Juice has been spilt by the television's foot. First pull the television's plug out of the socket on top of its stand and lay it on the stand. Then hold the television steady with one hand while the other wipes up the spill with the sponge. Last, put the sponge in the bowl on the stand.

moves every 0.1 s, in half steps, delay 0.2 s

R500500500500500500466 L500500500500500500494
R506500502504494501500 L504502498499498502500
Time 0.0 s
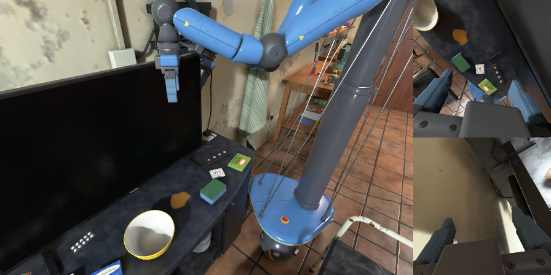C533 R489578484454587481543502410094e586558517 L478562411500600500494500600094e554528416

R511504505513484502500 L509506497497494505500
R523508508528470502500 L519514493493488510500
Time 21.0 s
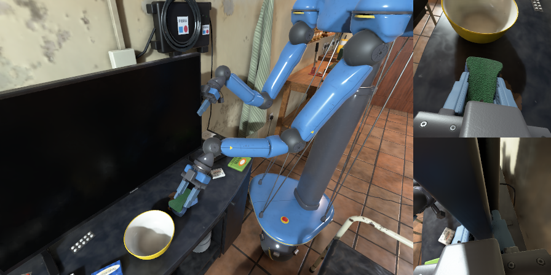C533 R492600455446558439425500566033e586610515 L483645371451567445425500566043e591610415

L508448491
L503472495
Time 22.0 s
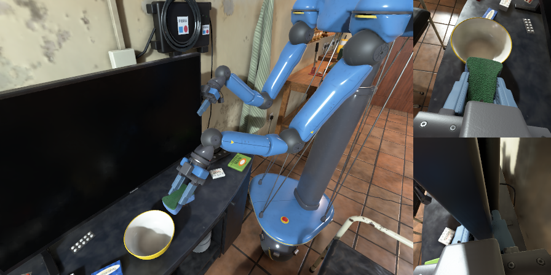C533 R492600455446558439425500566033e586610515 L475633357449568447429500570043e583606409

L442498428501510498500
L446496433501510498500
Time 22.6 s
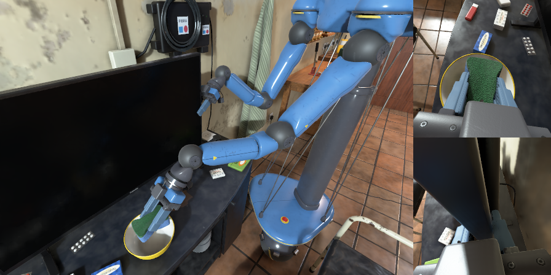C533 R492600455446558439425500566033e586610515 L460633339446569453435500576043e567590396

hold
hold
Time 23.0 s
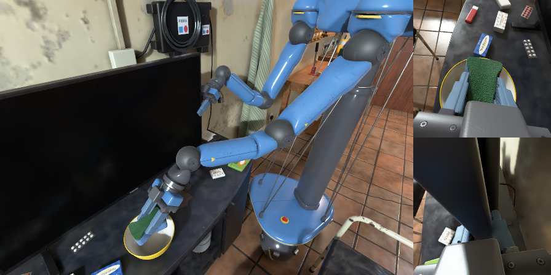C533 R492600455446558439425500566033e586610515 L460633338445569453435500576043e566590396

L499540502
L500554500
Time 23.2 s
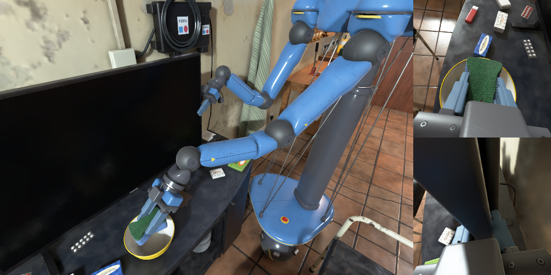C533 R492600455446558439425500566033e586610515 L460635338446569453435500576043e566589396

L500562500
L500554500
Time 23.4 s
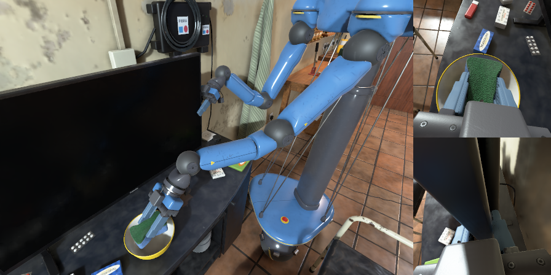C533 R492600455446558439425500566033e586610515 L460641338445569453435500576043e565589396

L500534500
L502516501
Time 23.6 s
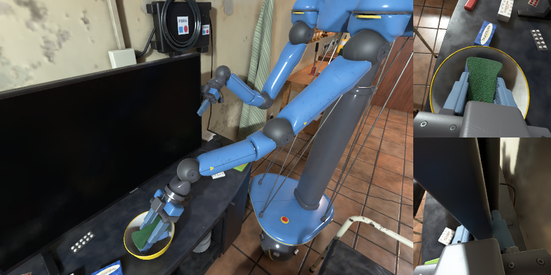C533 R492600455446558439425500566033e586610515 L460647338445569453435500576043e564587395

hold
hold
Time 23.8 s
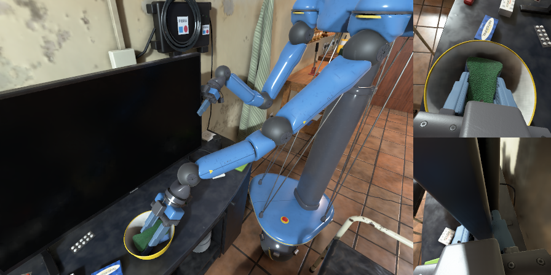C533 R492600455446558439425500566033e586610515 L460649338445569453435500576043e563586395

R501500498500500500531 L500500500500502500531
hold
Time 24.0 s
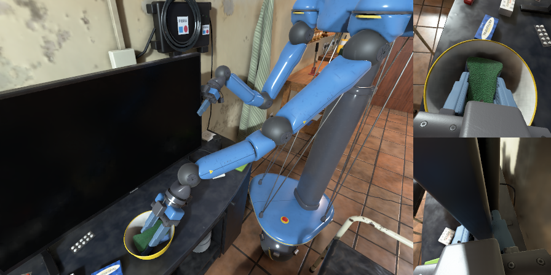C533 R492600455446558439425500566033e586610515 L460649339445569453435500576043e563586395

hold
hold
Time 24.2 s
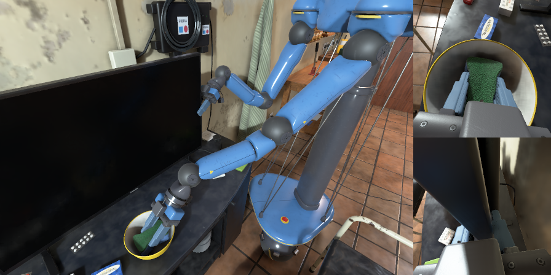C533 R492600455446558439425500566033e586610515 L460650339445569453435500576043e563586395

hold
hold
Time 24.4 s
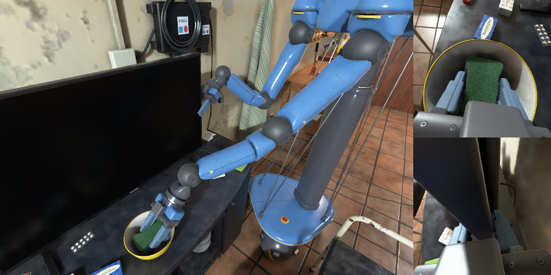C533 R492600454446558439425500566061e586610515 L460650338445569453435500576074e563586395

hold
hold
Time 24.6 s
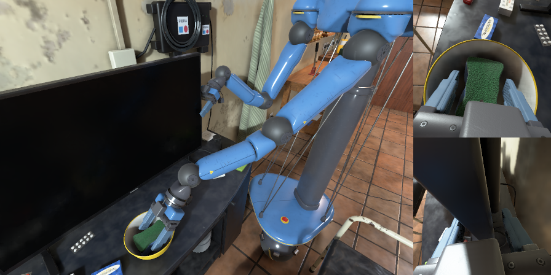C533 R492600454446558439425500566064e586610515 L460650338445569453435500576074e563586395

R504498505 L500490500
R512496515 L500474500
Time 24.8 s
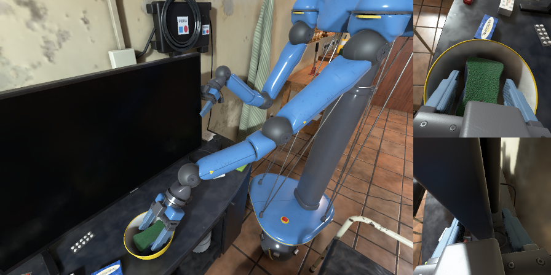C533 R492600455446558439425500566064e586610515 L460649338445569453435500576074e563586395

R526494529 L503452502
R539494545 L509430508
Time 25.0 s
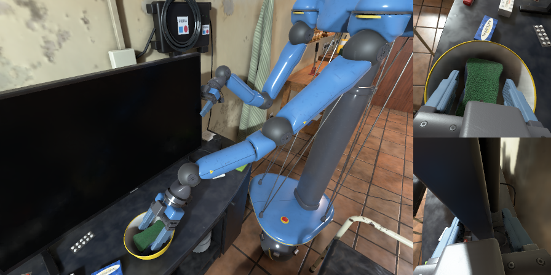C533 R493599456446558439425500566064e587611515 L460647338445569453435500576074e564587395

R547492553 L519422518
R548492554 L533426529
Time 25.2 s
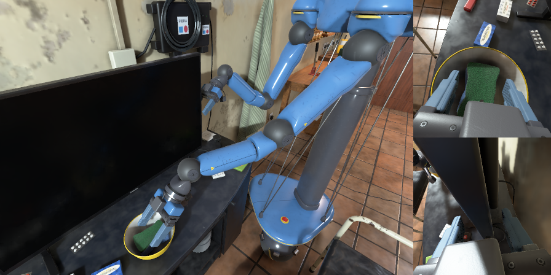C533 R499599462446558439425500566064e590612518 L461637340445569453435500576074e567590396

R541494547 L537442532
R528494533 L529462524
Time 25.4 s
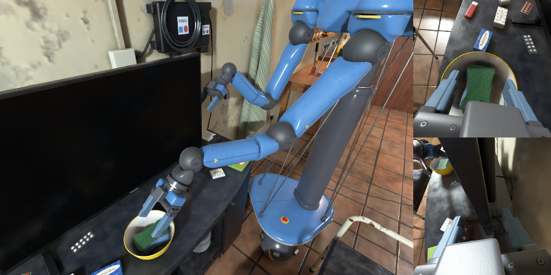C533 R503598467446557439425500566064e594614520 L464631342445569453435500576074e571595399

R515496517 L517480514
R506500506
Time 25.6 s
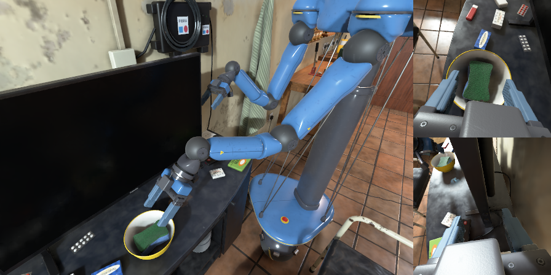C533 R507597471446557439425500566064e597615522 L468626346445569453435500576074e574598400

hold
hold
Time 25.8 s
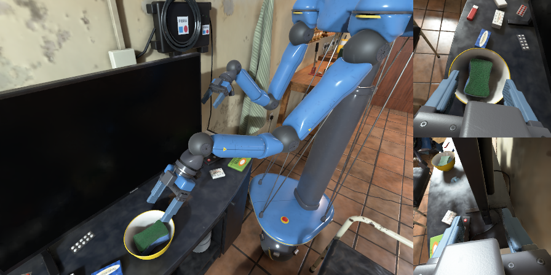C533 R507597472446557439425500566064e598615522 L468626346445569453435500576074e575598401

hold
hold
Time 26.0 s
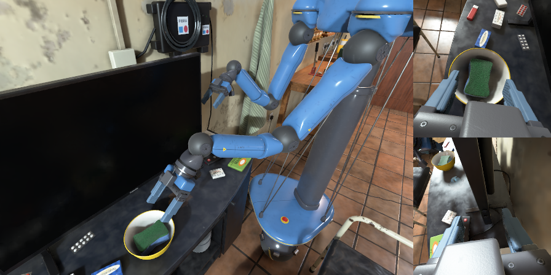C533 R507597471446558439425500566064e598615522 L468626346445569453435500576074e574598401

hold
hold
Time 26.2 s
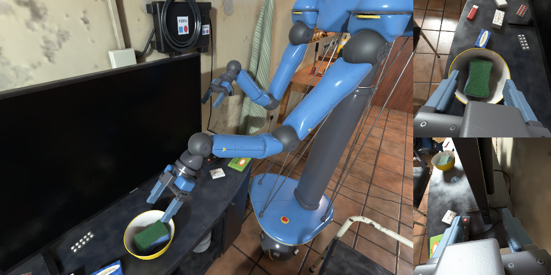C533 R507597471446558439425500566064e598615522 L468626346445569453435500576074e574598401

hold
hold
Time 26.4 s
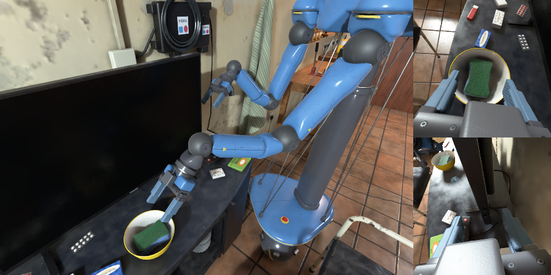C533 R507597471446558439425500566064e598615522 L468626346445569453435500576074e574598401

hold
hold
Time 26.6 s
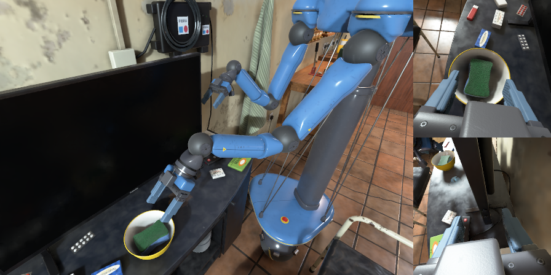C533 R507597471446558439425500566064e598615522 L468626346445569453435500576074e574598401

hold
hold
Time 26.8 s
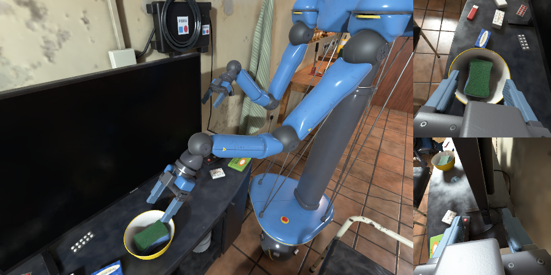C533 R507597471446558439425500566064e598615522 L468626346445569453435500576074e574598401

hold
hold
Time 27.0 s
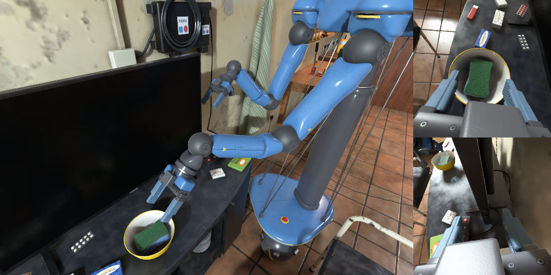C533 R507597471446558439425500566064e598615522 L468626346445569453435500576074e574598401

hold
hold
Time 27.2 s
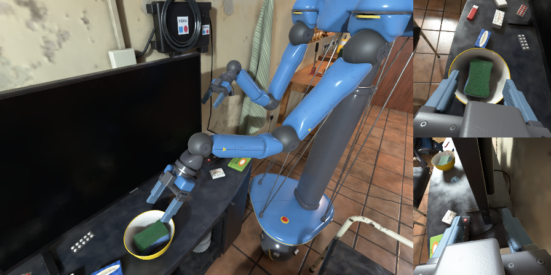C533 R507597471446558439425500566064e598615522 L468626346445569453435500576074e574598401

done
